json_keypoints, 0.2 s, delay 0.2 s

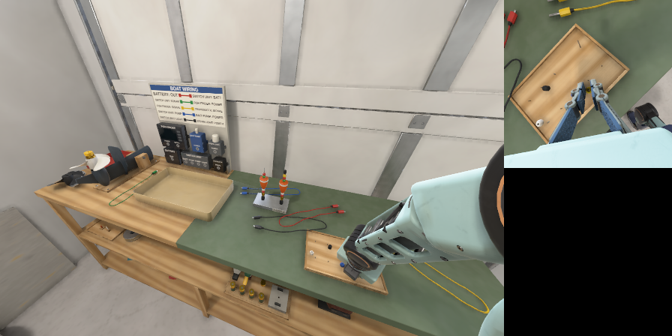R 435 92 35, 44 -11 -89, -24 -97 0, 14. Camera -8 189 616, 68 51 -53, 60 -80 0
{"arm": {"points": [382.1, 105.5, 142.2, 438.8, 108.4, 35.1, 430.6, 75.6, 35.3]}}

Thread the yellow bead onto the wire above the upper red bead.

{"arm": {"points": [385.4, 121.6, 193.0, 441.7, 123.9, 86.0, 435.4, 95.4, 86.1]}}
